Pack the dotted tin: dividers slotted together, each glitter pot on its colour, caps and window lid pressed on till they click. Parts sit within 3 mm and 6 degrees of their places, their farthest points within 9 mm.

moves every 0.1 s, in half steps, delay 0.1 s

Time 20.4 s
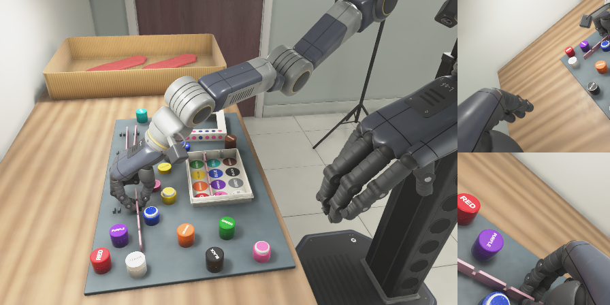C535 R456620377500600500402500482001t515540623i524554625m506557625r490540565l478539559e534576442 L542563323500600500598500518096t515512623i521394624m504394625r487393622l472396602e623563309

R514452512i498493497r500500497
R529438527i498492497r500500497l500500498
R552446544l500500498
R572472560r500500497l500500498e517568551
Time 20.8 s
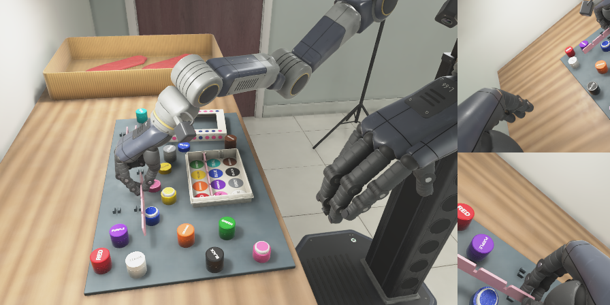C535 R461610380499600499402499482000t515541623i524554625m507555625r490540561l479540556e534578445 L542563323500600500598500518096t515512623i521394624m504394625r487393622l472396602e623563309

R584492571r500500497l501501498
R587498573
R589500572i498493497r500501498l500501498
R589502572
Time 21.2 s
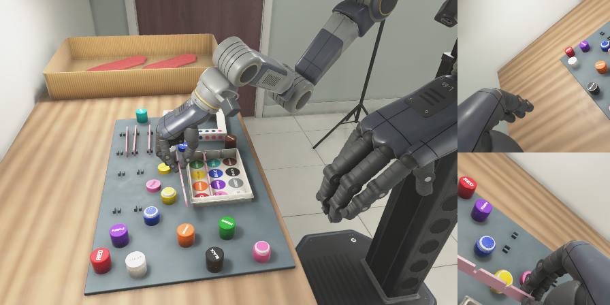C535 R478608395499600499402499482000t515541623i524554625m507555625r490540559l479540553e541594456 L542563323500600500598500518096t515512623i521394624m504394625r487393622l472396602e623563309

R584506568
R577510564r499501498l500501498
R560518550
R535526530
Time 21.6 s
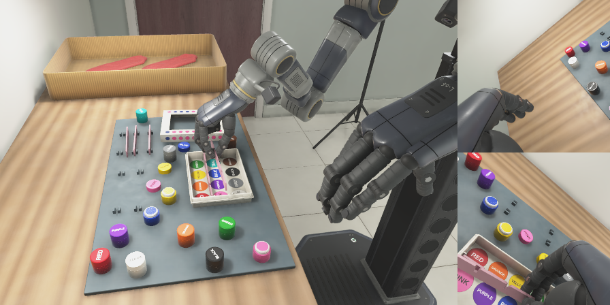C535 R496609408499600499402499482000t515541623i523554625m507555625r490541557l478541552e551606466 L542563323500600500598500518096t515512623i521394624m504394625r487393622l472396602e623563309

R515524513r500502499
hold
hold
hold
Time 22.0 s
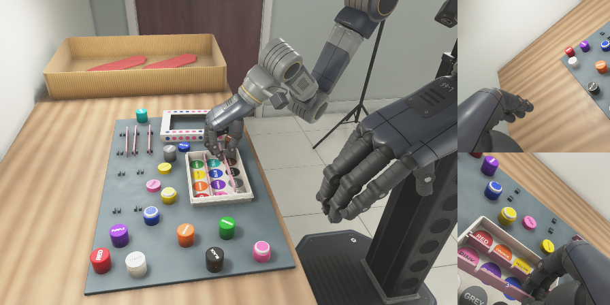C535 R499613411500600500402500482000t515541623i523554625m507555625r490543556l478542551e556609470 L542563323500600500598500518096t515512623i521394624m504394625r487393622l472396602e623563309

hold
R505502504497508510500
R508504506493512518500
R507508504494508513500
R503510503
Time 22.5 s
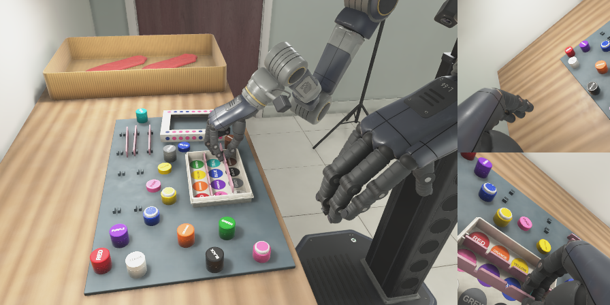C535 R499614411493600498401493487000t515541623i523554625m507555625r490543556l478542551e560611471 L542563323500600500598500518096t515512623i521394624m504394625r487393622l472396602e623563309

R502514501
R500518503
R500518503
R502516501
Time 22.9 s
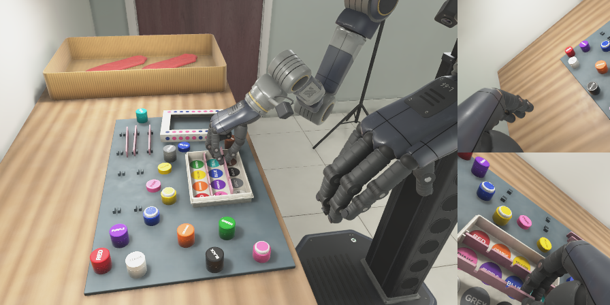C535 R499617411491600497401491488000t515541623i523554625m507555625r490543556l478542551e562612473 L542563323500600500598500518096t515512623i521394624m504394625r487393622l472396602e623563309

R503510503
R500506503
R500502503
hold
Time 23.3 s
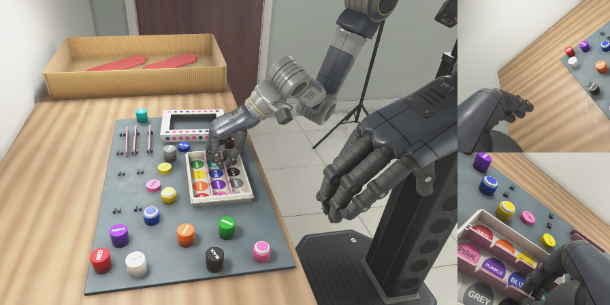C535 R499620411491600497401491488000t515541623i523554625m507555625r490543556l478542551e564613473 L542563323500600500598500518096t515512623i521394624m504394625r487393622l472396602e623563309

hold
R502500501t501509497i499495498m499495498
R502502501t500503499i500498499m500498499
R502500501t500499500i500501500m500501500
R503498503t500498500i500502500m500502500
R502494501t500497500i500503500m500504500
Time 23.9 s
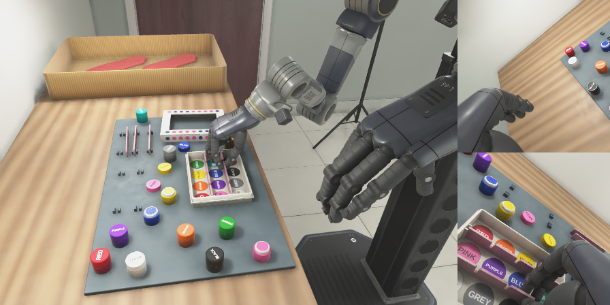C535 R499620411491600497401491488000t515540624i524554625m507555625r490543556l478542551e564613473 L542563323500600500598500518096t515512623i521394624m504394625r487393622l472396602e623563309

R500486503t500497500i500503500
R500468503i500503500
R495452503t500496500i500504500m500503500r500499502l500499501
R466454506500498500500r500498506l500498505
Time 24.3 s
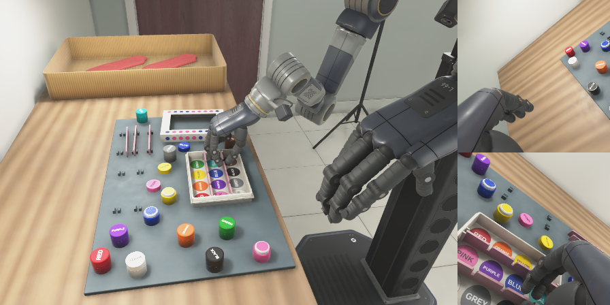C535 R499616411491600497401491489007t514537624i524558625m507559625r490543556l478542551e562612472 L542563323500600500598500518096t515512623i521394624m504394625r487393622l472396602e623563309

R434464507500496497500t501497500r500498505l500498504
R413480510501496496500t501498501r500498507l501499506
R403492513501496496500
R402498514503496497500r500500504l501500504
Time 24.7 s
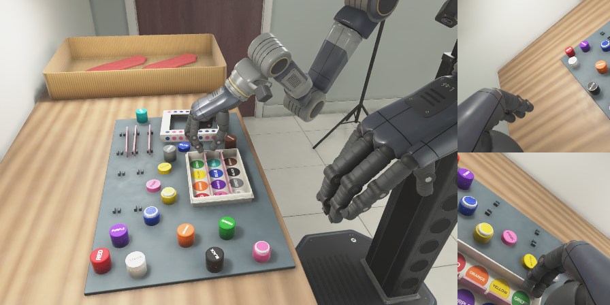C535 R486609412493600497401493486013t515533624i524561625m507561625r490541561l478540555e552607469 L542563323500600500598500518096t515512623i521394624m504394625r487393622l472396602e623563309

R400498513501494498500i500501500r500500502l500500502e446462499
R400498513500494497500
R400498513500496497500r500500501
R402498511501496498500
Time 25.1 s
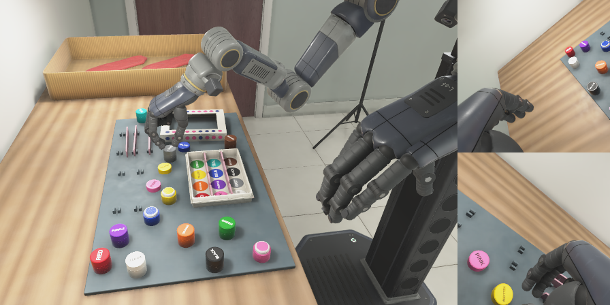C535 R465609415497600498402497482014t515532624i524561625m507561625r490540565l479539559e540599468 L542563323500600500598500518096t515512623i521394624m504394625r487393622l472396602e623563310

R403500513501496498500
R413510510501496498500
R427518509501496498500
R455524507
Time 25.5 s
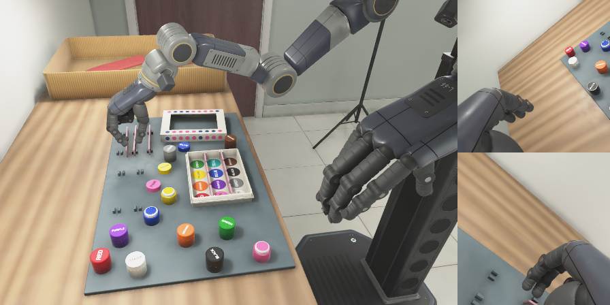C535 R444609417500600500402500479014t515532624i524562625m507561625r490540566l478539559e530586465 L542563323500600500598500518096t515512623i521394624m504394625r487393622l472396602e623563310

R481524505
R496516502
hold
hold
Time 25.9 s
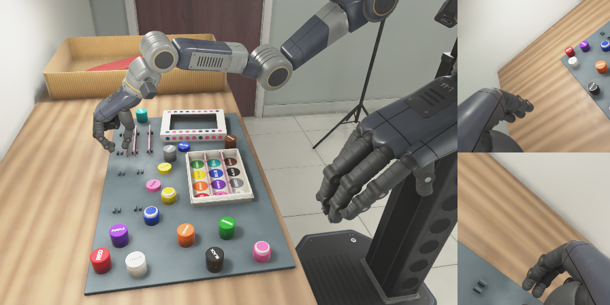C535 R437614418500600500402500478014t515533624i524562625m507561625r490540566l478539559e527582465 L542563323500600500598500518096t515512623i521394624m504394625r487393622l472396602e623563310

R502516501
R500530503
R497524519
R493508539
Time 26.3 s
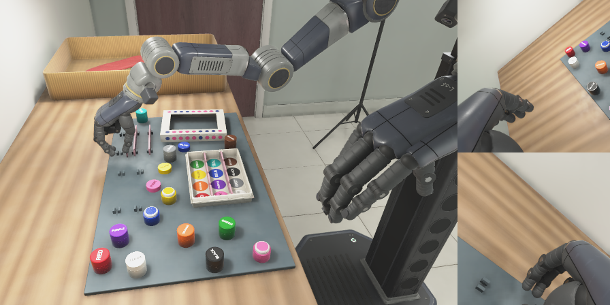C535 R437617418500600500402500478014t515533624i524562625m507561625r490540566l478539559e528584465 L542563323500600500598500518096t515512623i521394624m504394625r487393622l472396602e623563310

R492500550
R490500552
R490500552
R490498549
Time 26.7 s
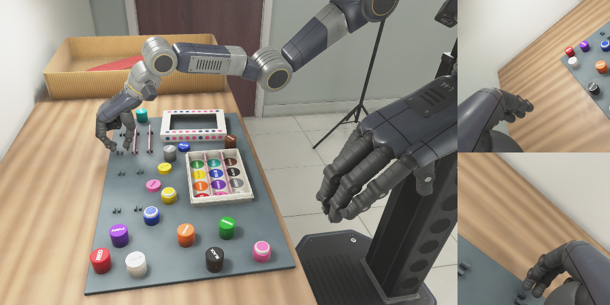C535 R435619427500600500402500478014t515533625i524562625m507561625r490540566l478539559e528586469 L542563323500600500598500518096t515512623i521394624m504394625r487393622l472396602e623563310

R491498542
R494498535
hold
R502494504
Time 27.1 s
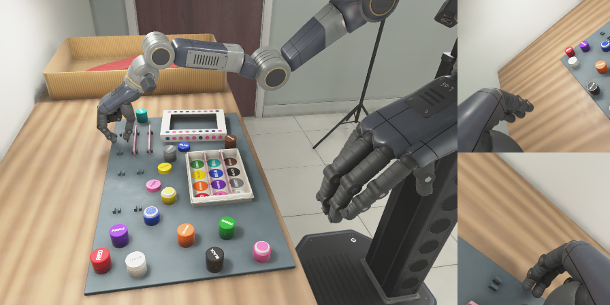C535 R433619436500600500402500478014t515533625i524562625m507561625r490540566l478539559e528587473 L542563323500600500598500518096t515512623i521394624m504394625r487393622l472396602e623563310

R501484498
R501476498
R502482501
hold
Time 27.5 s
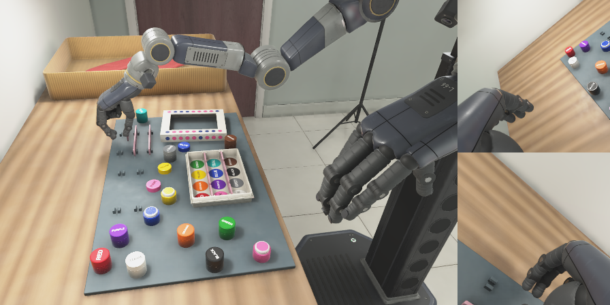C535 R433616436500600500402500478014t515533625i524562625m507561625r490540566l478539559e527586473 L542563323500600500598500518096t515512623i521394624m504394625r487393622l472396602e623563310

hold
hold
R502490507
R503480515
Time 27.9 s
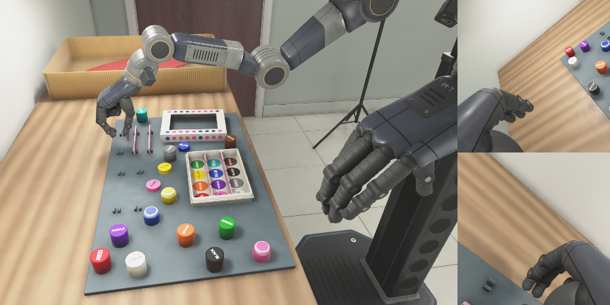C535 R433615436500600500402500478014t515533625i524562625m507561625r490540566l478539559e527586473 L542563323500600500598500518096t515512623i521394624m504394625r487393622l472396602e623563310

R502482538
R504490558
R503498565500502500500
R503504562
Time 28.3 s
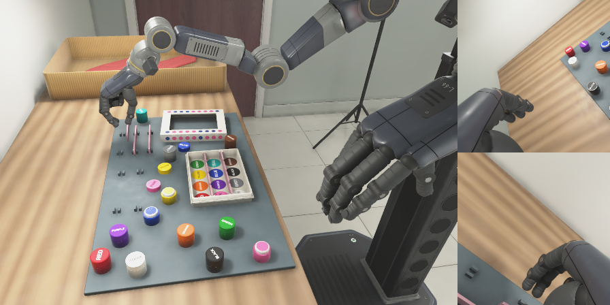C535 R433612445500600500402500479014t515533625i524562625m507561625r490540566l478539559e527587476 L542563323500600500598500518096t515512623i521394624m504394625r487393622l472396602e623563310

R503508547
R502510528
hold
R502502504
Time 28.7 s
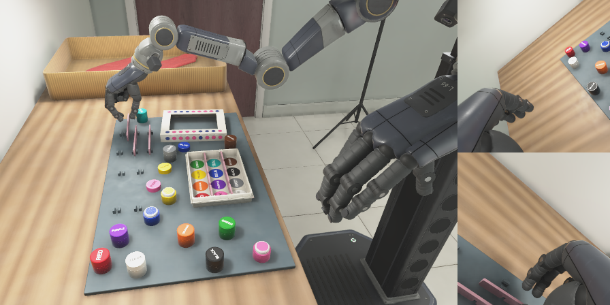C535 R433614454500600500402500479014t515533625i524562625m507561625r490540566l478539559e529589481 L542563323500600500598500518096t515512623i521394624m504394625r487393622l472396602e623563310

hold
hold
R502510501
R502522501498502499500
R502526501
